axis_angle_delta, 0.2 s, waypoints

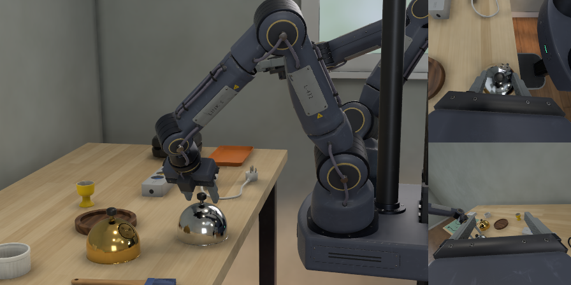R 342 -185 352, 75 65 -7, 63 -75 -23, 110. L 377 193 99, -6 -62 -78, -100 9 0, 55. Camera -90 1633 575, 28 -93 -22, -96 -29 -2

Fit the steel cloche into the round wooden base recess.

right position: 0.0 0.0 0.0
left position: 0.1 0.0 -0.1; gripper: 1.5
